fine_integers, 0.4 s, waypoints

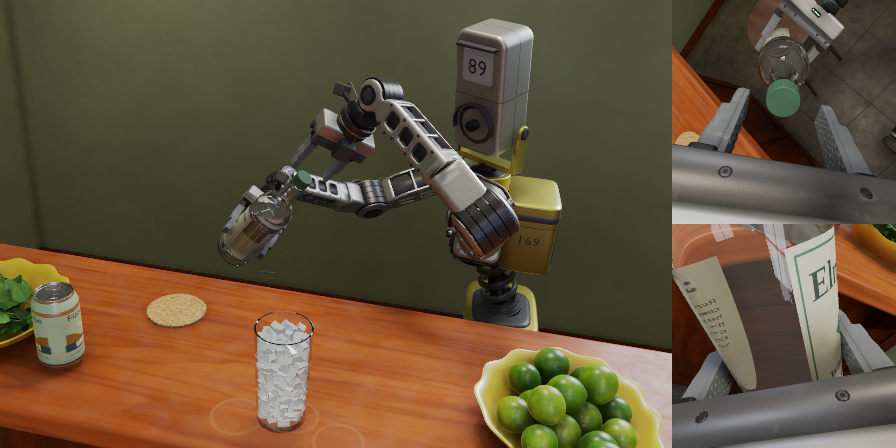R 518 246 1126, 12 96 -27, 81 6 59, 79. L 375 277 1320, 59 -20 -79, -76 -46 -45, 60. Camera 108 1495 1816, 16 -88 -44, -98 -20 6
51806,24605,112646,-10866,-18988,-15323,7935,37542,27650,132018,-23773,15279,-9465,6048

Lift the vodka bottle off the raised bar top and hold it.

51663,24546,112931,-10868,-18935,-15323,6910,37441,27593,132078,-23769,15274,-9469,6048
